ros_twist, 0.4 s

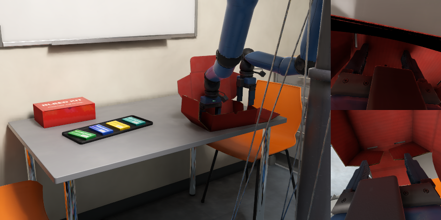R 448 -207 829, -1 0 -100, 99 -14 0, 79. L 502 -26 745, 5 -1 -100, -14 -99 0, 75. Base. Camera -744 1088 1265, 80 -54 -27, -56 -83 0

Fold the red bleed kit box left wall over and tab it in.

right_twist: {linear: {x: 0.003, y: 0.021, z: -0.009}, angular: {x: 0.01, y: -0.02, z: 0.00}}
right_gripper: {position: 0.064}
left_twist: {linear: {x: 0.000, y: 0.000, z: 0.000}, angular: {x: 0.00, y: 0.00, z: 0.00}}
left_gripper: {position: 0.075}
cmd_vel: {linear: {x: 0.000, y: 0.000}, angular: {z: 0.000}}
